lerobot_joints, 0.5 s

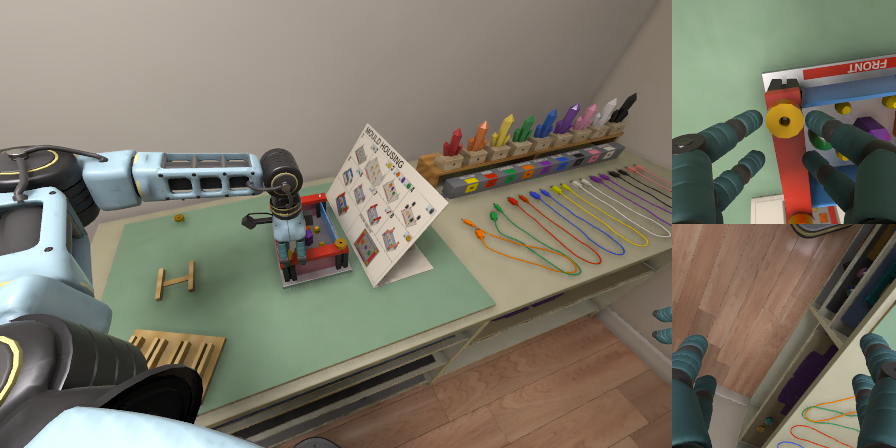R joints -24 119 30 107 116 -84 -46, 431 -339 274, 0 0 -100, 24 97 0, 112, tips 19 -66 131, 19 66 131, -19 66 131, -19 -66 131. L joints 99 69 -109 114 -92 79 79, 428 298 119, 0 0 -100, 82 57 0, 31, tips 19 24 131, 19 -24 131, -19 -23 131, -19 23 131. Torso joints 701. Base. Head 27 45. Camera 126 37 604, 63 32 -71, 45 -89 0
{"right_j1.pos": -24.4, "right_j2.pos": 119.2, "right_j3.pos": 29.9, "right_j4.pos": 107.5, "right_j5.pos": 116.0, "right_j6.pos": -84.4, "right_j7.pos": -46.3, "right_grip.pos": 100, "right_thumb_x.pos": 18.6, "right_thumb_y.pos": -65.9, "right_thumb_z.pos": 131.1, "right_index_x.pos": 18.6, "right_index_y.pos": 65.7, "right_index_z.pos": 131.2, "right_middle_x.pos": -18.6, "right_middle_y.pos": 65.7, "right_middle_z.pos": 131.2, "right_ring_x.pos": -18.6, "right_ring_y.pos": -65.7, "right_ring_z.pos": 131.2, "left_j1.pos": 98.6, "left_j2.pos": 69.4, "left_j3.pos": -108.7, "left_j4.pos": 113.5, "left_j5.pos": -91.6, "left_j6.pos": 79.2, "left_j7.pos": 78.8, "left_grip.pos": 28, "left_thumb_x.pos": 18.7, "left_thumb_y.pos": 23.6, "left_thumb_z.pos": 131.0, "left_index_x.pos": 18.6, "left_index_y.pos": -24.0, "left_index_z.pos": 131.2, "left_middle_x.pos": -18.6, "left_middle_y.pos": -23.4, "left_middle_z.pos": 130.9, "left_ring_x.pos": -18.6, "left_ring_y.pos": 23.3, "left_ring_z.pos": 131.0, "t1.pos": 701.5, "forward.pos": 0.0, "left.pos": 0.0, "turn_left.pos": 0.0, "pan.pos": 26.7, "tilt.pos": 45.0}

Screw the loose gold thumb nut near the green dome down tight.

{"right_j1.pos": -24.3, "right_j2.pos": 119.2, "right_j3.pos": 29.9, "right_j4.pos": 107.4, "right_j5.pos": 116.1, "right_j6.pos": -84.6, "right_j7.pos": -46.3, "right_grip.pos": 100, "right_thumb_x.pos": 18.6, "right_thumb_y.pos": -65.8, "right_thumb_z.pos": 131.2, "right_index_x.pos": 18.6, "right_index_y.pos": 65.7, "right_index_z.pos": 131.2, "right_middle_x.pos": -18.6, "right_middle_y.pos": 65.7, "right_middle_z.pos": 131.2, "right_ring_x.pos": -18.6, "right_ring_y.pos": -65.7, "right_ring_z.pos": 131.2, "left_j1.pos": 98.8, "left_j2.pos": 70.7, "left_j3.pos": -108.6, "left_j4.pos": 110.8, "left_j5.pos": -91.1, "left_j6.pos": 79.5, "left_j7.pos": 144.4, "left_grip.pos": 28, "left_thumb_x.pos": 18.7, "left_thumb_y.pos": 23.5, "left_thumb_z.pos": 131.1, "left_index_x.pos": 18.6, "left_index_y.pos": -23.7, "left_index_z.pos": 131.2, "left_middle_x.pos": -18.6, "left_middle_y.pos": -23.5, "left_middle_z.pos": 130.9, "left_ring_x.pos": -18.6, "left_ring_y.pos": 23.7, "left_ring_z.pos": 131.1, "t1.pos": 700.3, "forward.pos": 0.1, "left.pos": -0.1, "turn_left.pos": 0.0, "pan.pos": 26.7, "tilt.pos": 45.0}
